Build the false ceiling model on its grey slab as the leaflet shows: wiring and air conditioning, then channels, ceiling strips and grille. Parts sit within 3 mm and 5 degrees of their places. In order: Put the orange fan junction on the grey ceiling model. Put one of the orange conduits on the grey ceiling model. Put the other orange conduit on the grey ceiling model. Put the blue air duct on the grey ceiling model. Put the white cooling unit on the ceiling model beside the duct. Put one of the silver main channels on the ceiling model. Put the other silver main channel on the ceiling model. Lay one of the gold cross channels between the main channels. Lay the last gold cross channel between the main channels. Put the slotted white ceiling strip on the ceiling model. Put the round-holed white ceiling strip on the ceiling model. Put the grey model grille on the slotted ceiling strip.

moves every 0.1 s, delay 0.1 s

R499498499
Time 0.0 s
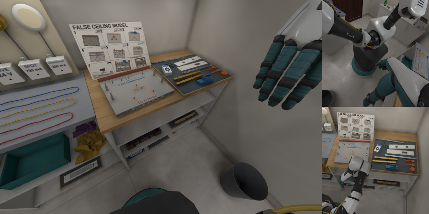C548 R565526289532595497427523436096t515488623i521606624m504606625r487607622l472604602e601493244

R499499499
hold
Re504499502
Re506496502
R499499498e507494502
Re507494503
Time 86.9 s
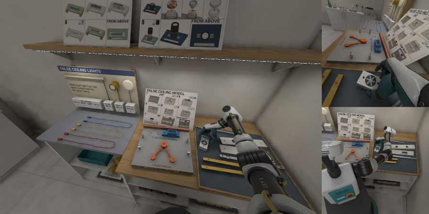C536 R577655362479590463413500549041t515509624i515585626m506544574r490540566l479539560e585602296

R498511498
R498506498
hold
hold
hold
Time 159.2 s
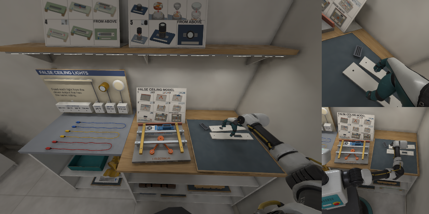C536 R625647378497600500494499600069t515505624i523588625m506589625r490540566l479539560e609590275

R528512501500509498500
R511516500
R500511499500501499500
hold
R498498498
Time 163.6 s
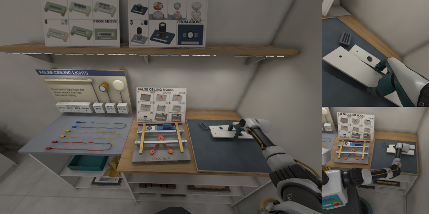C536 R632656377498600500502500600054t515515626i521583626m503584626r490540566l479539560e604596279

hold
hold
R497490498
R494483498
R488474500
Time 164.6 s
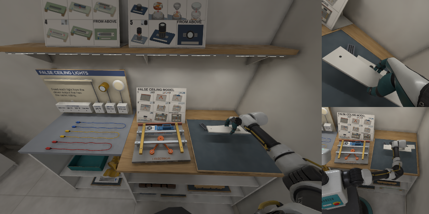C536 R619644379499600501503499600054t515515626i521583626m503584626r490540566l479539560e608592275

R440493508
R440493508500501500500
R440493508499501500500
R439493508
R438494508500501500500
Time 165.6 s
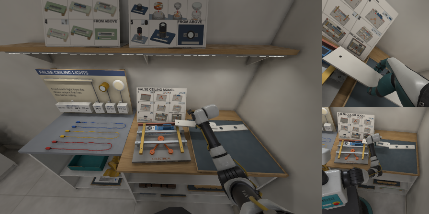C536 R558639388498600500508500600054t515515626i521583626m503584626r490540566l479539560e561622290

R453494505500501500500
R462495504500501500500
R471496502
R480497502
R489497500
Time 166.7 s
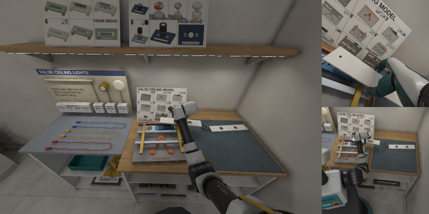C536 R537637391498600500510500600054t515515626i521583626m503584626r490540566l479539560e543622294

B489477524
R504498499500501500500 B485470531
R502499499 B483466535
R500498499500500500500 B483466535
B485469532
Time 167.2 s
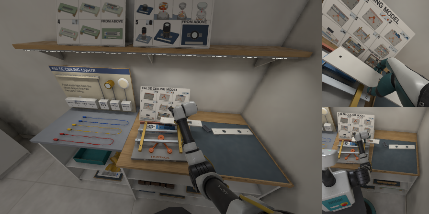C536 R537638391498600500510500599054t515515626i521583626m503584626r490540566l479539560e543622295

B488476525
B492485517
hold
hold
hold
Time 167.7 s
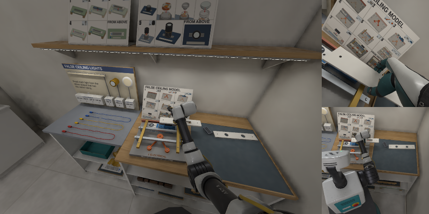C536 R535637391498600500510500599054t515515626i521583626m503584626r490540566l479539560e540622295

hold
hold
hold
hold
hold
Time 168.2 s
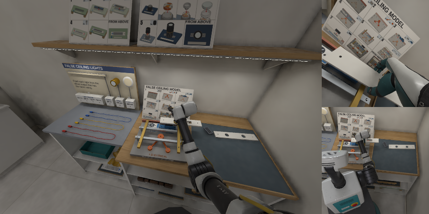C536 R537638391498600500510501599054t515515626i521583626m503584626r490540566l479539560e542622294

hold
R499498499
hold
R498498499
R493497499
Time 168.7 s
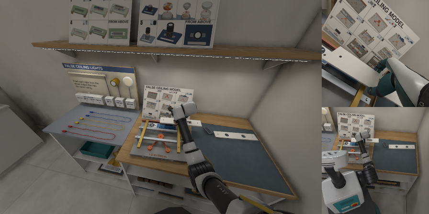C536 R536638391498600500510501599054t515515626i521583626m503584626r490540566l479539560e542622294

R486497501
R477497502
R470498503500501500500
R462498504
R457498504
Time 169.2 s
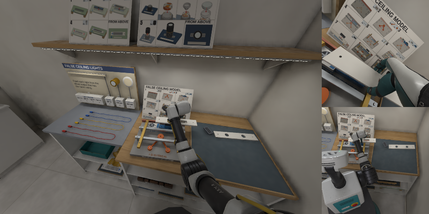C536 R525638393498600499511501599054t515515626i521583626m503584626r490540566l479539560e531620296

R455498505
R456498505500501500500
R462500504
R471502503
R484507501
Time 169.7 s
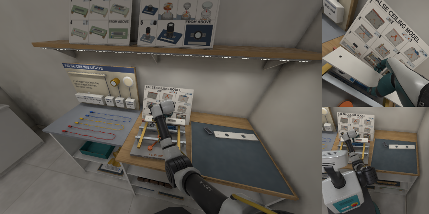C536 R506639395498600499512501599054t515515626i521583626m503584626r490540566l479539560e517615297

R494508500
R499506498
R499501498501500500500
hold
hold
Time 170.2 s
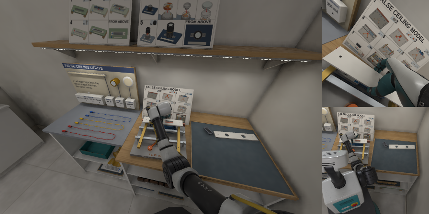C536 R504641396498600500512501599054t515515626i521583626m503584626r490540566l479539560e516615296

hold
R500498499
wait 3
R499500499499501498500
R499502499499502497500
R499504499
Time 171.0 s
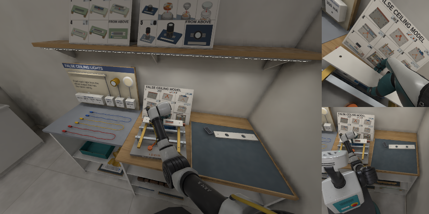C536 R504642396500600499513501599054t515515626i521583626m503584626r490540566l479539560e516615296

R500505499
R500508499
R500508499
R500505498
hold
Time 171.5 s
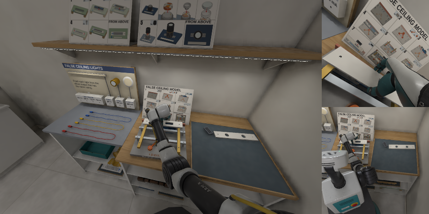C536 R504646396501600499514501599054t515515626i521584626m503584626r490540566l479539560e516616295

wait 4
R499498499t500503500i500497500m500498500
Rt499500500i500499500m500499500
R499497499t500499500i500501500m500501500
R499495499
R500488499
R503481498
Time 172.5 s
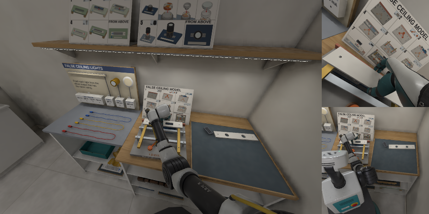C536 R504646396501600499514501599057t515513626i521585626m503585626r490540566l479539560e516616296

R519482496i500502500m500502500
R537489494t500497499i501503500m501504499
R552496493t500495499i502503500m502504499
R556500492500499500500t500493499i502502500m502502499
R558501492m502501500
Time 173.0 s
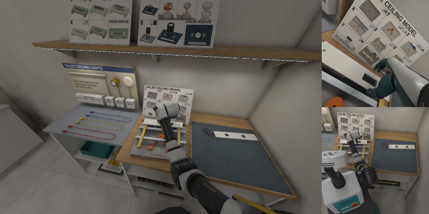C536 R520641394501600499514501599063t515510625i522587626m505589626r490540566l479539560e524618296

R558500492t500496499m501500500
R558499492i501501500
R558500491500500501500
R559500491
R559500492
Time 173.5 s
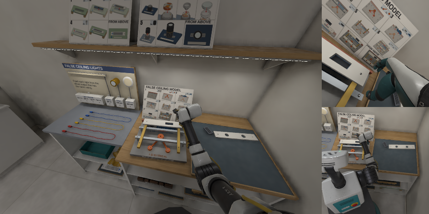C536 R549642390500600499513501599069t515505624i524589626m506589626r490540566l479539560e549623293

R559500492501499500500
R558500492
R559500491
R558500492
R559500492
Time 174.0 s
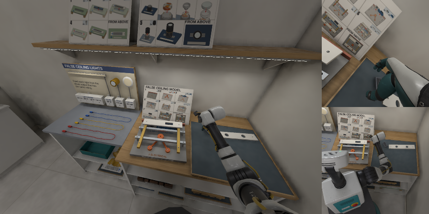C536 R578643387500600500512500599069t515505624i524589626m506589626r490540566l479539560e578617286

R558500492501500501500
R559500491
R558500491
R559499492
R558499492500499500500
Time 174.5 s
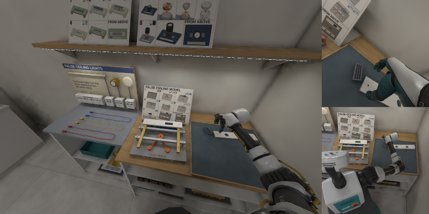C536 R607644383499600500511500599069t515505624i524589626m506589626r490540566l479539560e599603279

R558500492
R558501492
R553505492501500500500
R543510493
R526515495
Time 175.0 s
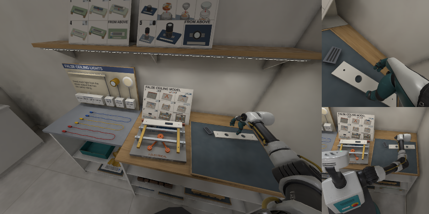C536 R636646380498600501510500599069t515505624i524589626m506589626r490540566l479539560e605593280

R508517497
R499512498
hold
hold
hold
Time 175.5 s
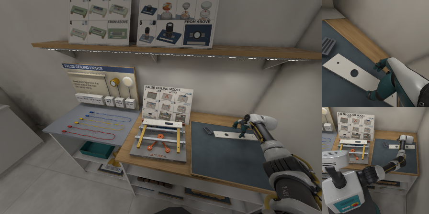C536 R640652380498600501510499599069t515505624i524589626m506589626r490540566l479539560e601595285

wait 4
R498497497
hold
hold
hold
R499504499
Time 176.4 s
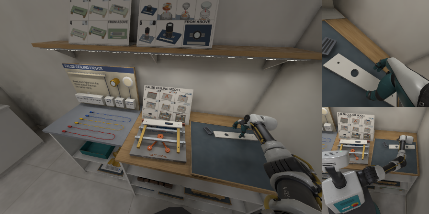C536 R640652379498600501510500599069t515505624i524589626m506589626r490540566l479539560e602595284

R499510499
R498516499
R499516499
R498515498
R498511498
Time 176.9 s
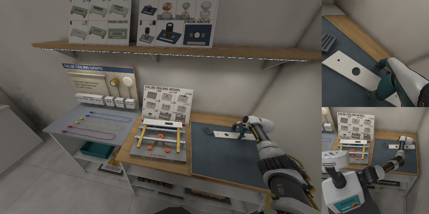C536 R641659380498600501510500599069t515505624i524589626m506589626r490540566l479539560e597597289

R498506497
hold
R498498497
hold
hold
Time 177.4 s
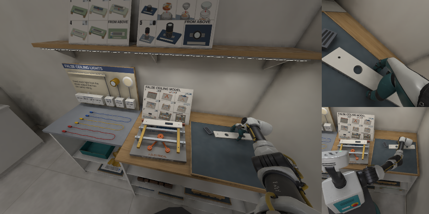C536 R640662380498600501510499599069t515505624i524589626m506589625r490540566l479539560e596597290

hold
hold
R498498497
Rm501500500
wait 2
Rt502511501i498494500m498500500
Rm498495500
Rt502511500i498494500
Rt501511500i499494500m499496500
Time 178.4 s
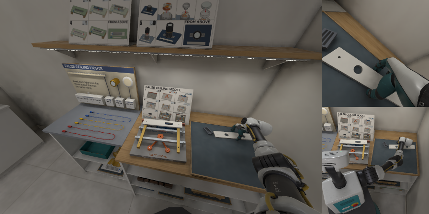C536 R641662380499600501510499599061t516511625i522584626m505589625r490540566l479539560e596597290

Rt501511500i499494500
Rm499499500
Rt501511500
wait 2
R498493498t501512499
R498487498m500499500
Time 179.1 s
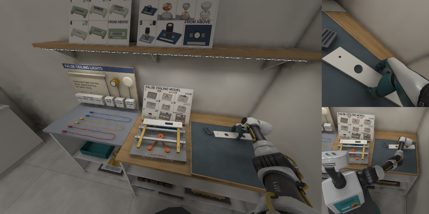C536 R641662379498600500510500599055t516514626i521583626m504585625r490540566l479539560e596597290

R498481498m499498500
R497481498t500511499m499497500
R497487498
hold
hold
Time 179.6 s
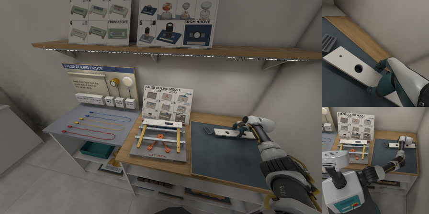C536 R640656379499600501510500599054t516516626i521584626m503585626r490540566l479539560e600596285

hold
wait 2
R497490497
R495483497
R490476496
R483472495501501500500
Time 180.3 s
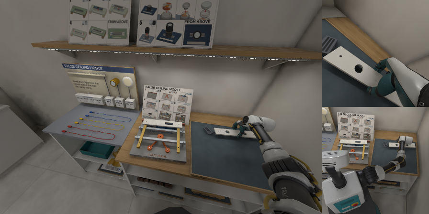C536 R639653379499600501510499599054t516516626i521584626m503585626r490540566l479539560e603595282

R471473493500502500500
R460477491500503500500
R450485489500503501500
R444490489500503501500
R442492489500503501500
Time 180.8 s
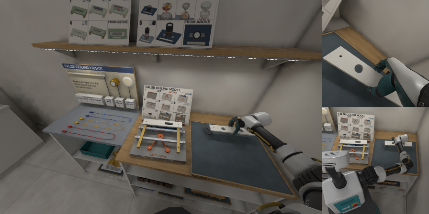C536 R624643377499600501514499599054t516516626i521584626m503585626r490540566l479539560e612586271

R442492489499503501500
R444493489499503501500
R444493489500503501500
R443493489500503500500
R444493490500503500500
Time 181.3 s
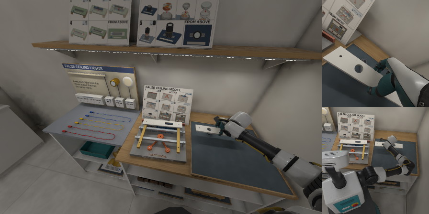C536 R596641371498600501519499598054t516516626i521584626m503585626r490540566l479539560e613589268

R446493491499503500500
R450494491499503500500
R457495492499502500500
R465495493500502500500
R474496495
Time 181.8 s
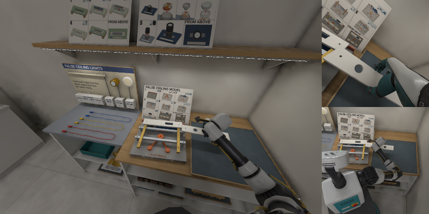C536 R570638367498600500524500597054t516516626i521584626m503585626r490540566l479539560e589619271

R481497496500501500500
R489497498
hold
hold
R500499499
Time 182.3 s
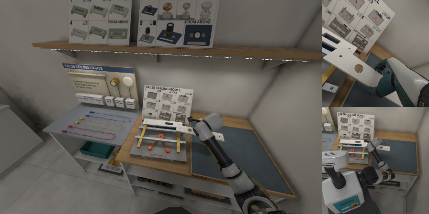C536 R564637366498600501526500597054t516516626i521584626m503585626r490540566l479539560e581623272

hold
hold
hold
R500499501
hold
hold
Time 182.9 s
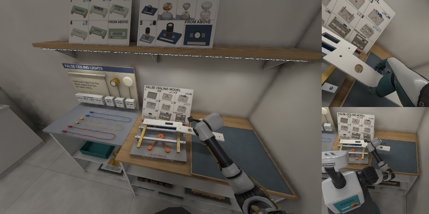C536 R564638366498600500526500597054t516516626i521584626m503585626r490540566l479539560e582623272

hold
hold
B497506506
B492517519
B487529533
B483537542
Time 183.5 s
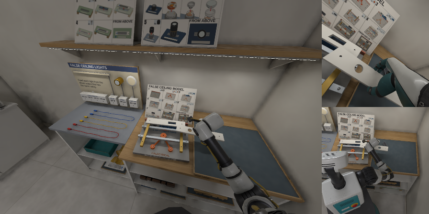C537 R562638365498600500526500597054t516516626i521584626m503585626r490540566l479539560e579623271

B482539544
R500498499 B484535539
B489525527
B495512514
hold
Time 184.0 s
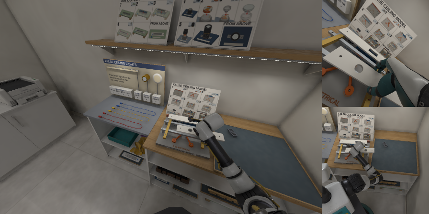C536 R566637367499600501526499597054t516516626i521584626m503585626r490540566l479539560e585623274

hold
hold
hold
hold
hold
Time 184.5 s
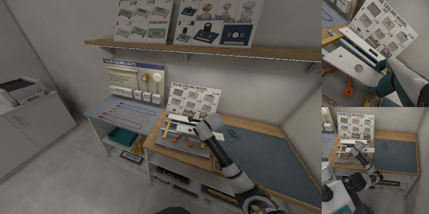C536 R564638366498600501526500597054t516516626i521584626m503585626r490540566l479539560e581623272

hold
hold
hold
hold
R492498498
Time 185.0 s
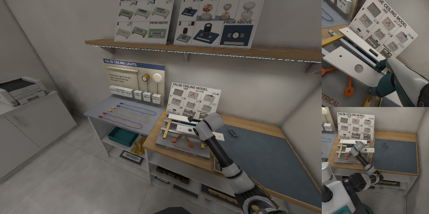C536 R564638366498600500526500597054t516516626i521584626m503585626r490540566l479539560e582623272

R484497496500501500500
R475497495
R468497494500502500500
R460499492
R456499491500502500500
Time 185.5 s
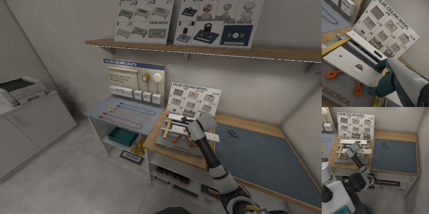C536 R554638364498600500528500596054t516516626i521584626m503585626r490540566l479539560e569629273

R458500491499502500500
R466501493499502499500
R480506496
R492509498
R499508498
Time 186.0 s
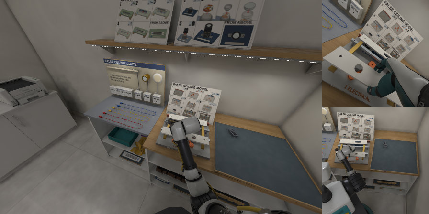C536 R539640361499600500530501595054t516516626i521584626m503585626r490540566l479539560e542635272

hold
hold
hold
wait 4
R499501499
R499504499501500499500
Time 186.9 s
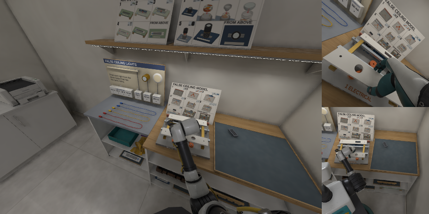C536 R538642361499600500530501595054t516516626i521584626m503585626r490540566l479539560e542635271

R499506498
R499506498
R499506499
R499507499
hold
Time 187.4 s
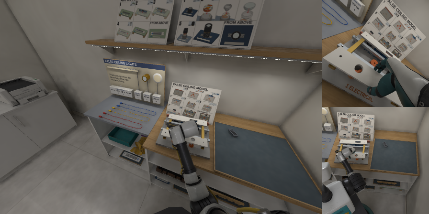C536 R538645361499600500530500595054t516516626i521584626m503585626r490540566l479539560e542636269

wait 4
Rt500502500i500497500m500499500
Rt499500500i500499500m500499500
R500497499t500498500i500502500m500502500
R500495499t500496500i500505500m500505500
R499490499t500489499i500508500m501507500
R501485500t500493499i502502500m504499500
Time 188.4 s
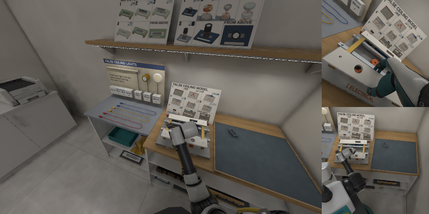C536 R538646361499600500530500595061t516512626i521588626m503588626r490540566l479539560e542636269

R510482502501504501500t500501499i502496500m503494500r500500498l500500499
R523483504501508503500t500499499i502499499m502497499r500500499l501500500
R536489507502511506500t500500499i501498499r500500501
R545495509503514507500m500502500r500500501
R549498509504515507500i500499500
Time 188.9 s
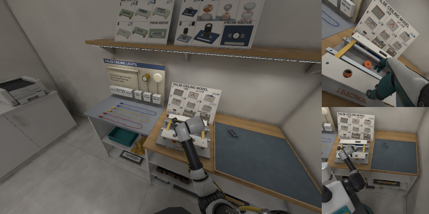C536 R547639363495600502538500592065t515507625i523588625m506586625r490540566l479539560e553634273

R548497509504516507500
R543497508504514506500
R538497508504513505500
R529498506503510504500
R520498504502507502500
